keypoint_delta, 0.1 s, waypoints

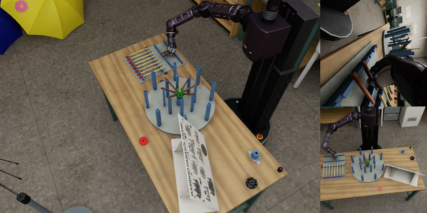R -5 1294 1415, -44 87 -24, 48 0 -88, 7, tips 13 29 105, 20 49 106, 5 49 106, -8 34 55, -18 33 50. Base. Camera 1310, -5 81 59, 100 6 0

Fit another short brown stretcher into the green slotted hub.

R499500500504500495499500505t500503500i500496500m500497500r500500499l500500500 B500500500
